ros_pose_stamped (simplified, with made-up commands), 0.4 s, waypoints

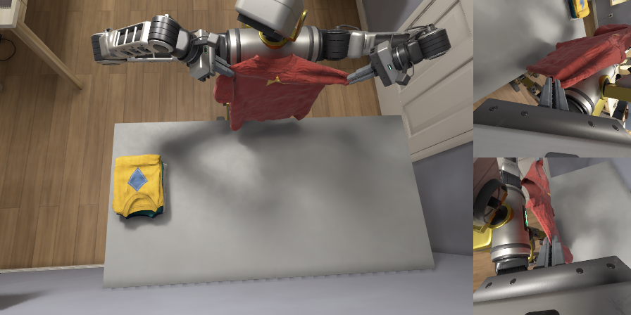R 212 -159 1238, 2 70 -71, 100 -4 -1, 3. L 221 221 1178, -1 -67 -74, -59 -59 54, 3. Base. Camera 639 -195 1902, -26 6 -96, 8 100 4
right_pose: {position: {x: 0.2119, y: -0.1587, z: 1.2376}, orientation: {x: -0.667, y: -0.641, z: -0.270, w: 0.268}}
right_gripper: {position: 0.0028}
left_pose: {position: {x: 0.2205, y: 0.2206, z: 1.1783}, orientation: {x: 0.886, y: -0.294, z: 0.106, w: 0.342}}
left_gripper: {position: 0.0035}
base: {forward: 0.0000, left: 0.0000, turn_left: 0.000}

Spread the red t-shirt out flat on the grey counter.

right_pose: {position: {x: 0.2133, y: -0.1594, z: 1.2139}, orientation: {x: -0.664, y: -0.645, z: -0.269, w: 0.267}}
right_gripper: {position: 0.0051}
left_pose: {position: {x: 0.2220, y: 0.2209, z: 1.1550}, orientation: {x: 0.888, y: -0.294, z: 0.102, w: 0.339}}
left_gripper: {position: 0.0033}
